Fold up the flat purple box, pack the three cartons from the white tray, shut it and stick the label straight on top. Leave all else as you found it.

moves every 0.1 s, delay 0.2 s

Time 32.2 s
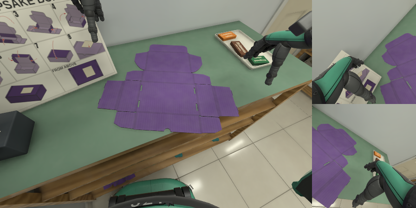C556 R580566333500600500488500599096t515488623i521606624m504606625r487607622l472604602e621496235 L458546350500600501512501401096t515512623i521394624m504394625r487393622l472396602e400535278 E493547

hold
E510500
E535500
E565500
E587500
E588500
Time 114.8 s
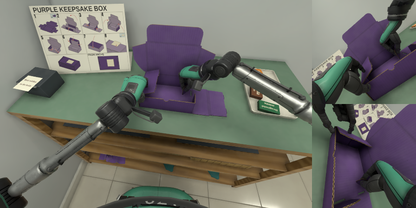C553 R531605354503599511431494572000t513542624i516553626m506545562r490543556l478542550e604564271 L488594340512584552480553418027t513484625i515426626m507457571r490459563l479461557e409591249 E503547

R498503500 L499501507499502500500t501520498i502478497
R498501500 L500500505499504500500t500509500i502484498
Lt500503500i501490498
R498501500 L499500501t499497501i500497499
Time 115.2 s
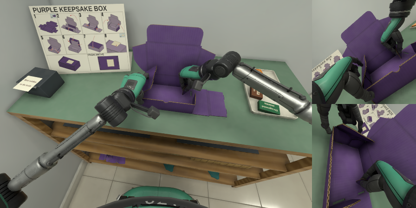C553 R531605354503599510431495572000t513542624i516553626m506545562r490543556l478542550e604563270 L487595343514585551478552418064t516507623i516398623m507457574r490459566l479461559e408590251 E503547

R498501500 Lt499497501i500502501
Lt499496501i500505502
Lt500495502i500507503
Li500508503
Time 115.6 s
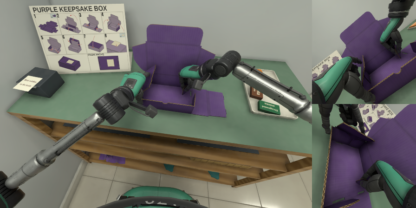C553 R531605353503599510431495572000t513542624i516553626m506545562r490543556l478542550e604563270 L487595344515585550476552418071t515509623i516390622m507457574r490459566l479461559e407589252 E503547

Lt500495501i500509503
L501500499t500496501i499508503
Lt501492502i500511503m500500499r500500499l500500499
Lt501488502i500515503m500500497r500500497l500500497
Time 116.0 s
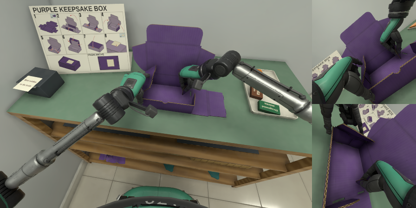C553 R531605354503599510431495572000t513542624i516553626m506545562r490543556l478542550e604563270 L487594344515585550476552418066t515507624i515396624m507457574r490459566l479461559e407589252 E503547

Lt501483502i501517502l501500497
Lt501483501i501514501m500500497r500500497
Lt500494501i500501500m500500497r500500497l501499498
L500500501t501502500i500491499m500500497l500500498
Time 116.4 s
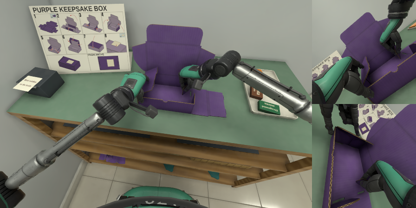C553 R531605354503599510431495572000t513542624i516553626m506545562r490543556l478542550e604563270 L488594343515585550476552418049t515499626i515412628m507457572r490459564l479461557e407589252 E503547

L500500501499502501500t501503500m500500497r499499498l500499498
L501502503496507502500
L503504505492511503500l500500501
L503505505488512505500m500500501
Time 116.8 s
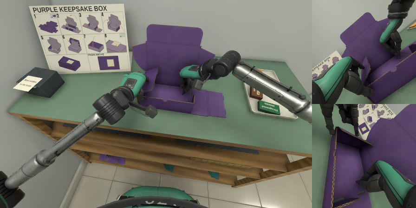C553 R531605354503599510431495572000t513542624i516553626m506545562r490543556l478542550e604563270 L488594343515586549475552418049t515498626i515411628m507457568r490459561l479460554e406589252 E503547

L504505505487512506500
L504506505486509507500r500500501
L504507505484506508500
L503508505483503508500
